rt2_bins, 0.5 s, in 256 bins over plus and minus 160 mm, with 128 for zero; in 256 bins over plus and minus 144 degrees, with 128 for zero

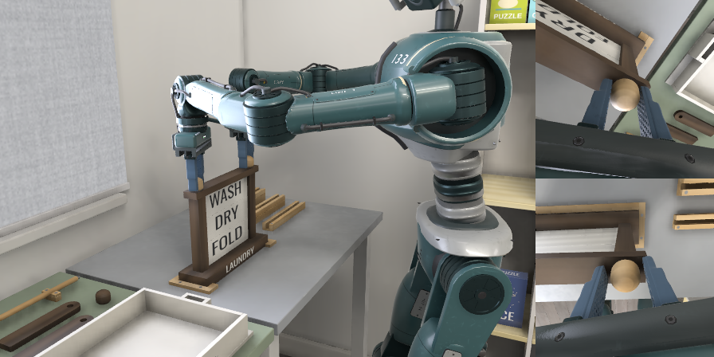R 472 -186 240, 0 0 -100, -17 -98 0, 42. L 553 29 240, 0 0 -100, 8 100 0, 30. Base. Camera 257 1142 560, 12 -96 -26, -99 -12 -2

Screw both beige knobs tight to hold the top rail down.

0 128 128 128 128 128 153 158 128 128 128 128 128 116 255 128 128 128
